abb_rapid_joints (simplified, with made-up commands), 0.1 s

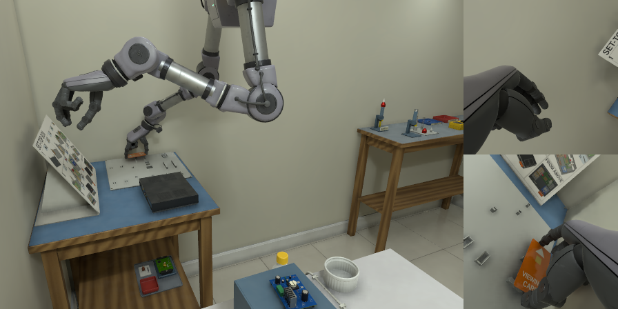R joints 0 18 60 41 -25 -48, 413 -434 25, 7 -20 -98, 95 32 0, 54, tips 15 2 124, 25 98 126, 5 44 66, -12 42 59, -27 38 54. L joints -15 10 132 0 -60 0, 437 314 372, 35 14 -93, -94 10 -33, 14, tips 15 -32 124, 22 -62 125, 5 -61 126, -11 -40 66, -27 -37 60. Torso joints 719. Base. Camera 188 1105 566, -14 -93 -34, -99 15 1
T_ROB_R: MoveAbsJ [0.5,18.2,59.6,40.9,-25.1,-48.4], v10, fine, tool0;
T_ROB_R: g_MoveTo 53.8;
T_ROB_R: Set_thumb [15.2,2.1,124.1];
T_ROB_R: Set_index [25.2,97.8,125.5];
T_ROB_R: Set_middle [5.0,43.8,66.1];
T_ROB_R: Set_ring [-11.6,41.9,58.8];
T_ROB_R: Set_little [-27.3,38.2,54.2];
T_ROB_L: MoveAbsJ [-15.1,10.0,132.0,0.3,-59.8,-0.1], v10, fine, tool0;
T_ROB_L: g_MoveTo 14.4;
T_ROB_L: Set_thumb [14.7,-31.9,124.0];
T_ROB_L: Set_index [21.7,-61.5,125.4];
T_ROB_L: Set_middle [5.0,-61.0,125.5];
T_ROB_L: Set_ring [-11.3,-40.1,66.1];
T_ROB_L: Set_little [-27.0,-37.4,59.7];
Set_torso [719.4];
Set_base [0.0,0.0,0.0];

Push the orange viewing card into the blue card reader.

T_ROB_R: MoveAbsJ [-4.2,18.7,69.5,33.5,-28.7,-38.8], v400, fine, tool0;
T_ROB_R: g_MoveTo 39.1;
T_ROB_R: Set_thumb [16.4,10.2,125.1];
T_ROB_R: Set_index [25.1,90.8,126.8];
T_ROB_R: Set_middle [5.0,43.8,65.9];
T_ROB_R: Set_ring [-11.4,41.2,59.2];
T_ROB_R: Set_little [-27.1,38.4,54.1];
T_ROB_L: MoveAbsJ [-15.2,10.1,132.0,0.3,-59.8,-0.1], v10, fine, tool0;
T_ROB_L: g_MoveTo 14.5;
T_ROB_L: Set_thumb [14.6,-31.3,124.1];
T_ROB_L: Set_index [21.8,-61.5,125.4];
T_ROB_L: Set_middle [5.0,-60.8,125.6];
T_ROB_L: Set_ring [-11.5,-40.0,66.0];
T_ROB_L: Set_little [-27.3,-37.3,59.5];
Set_base [-0.2,-0.1,0.0];
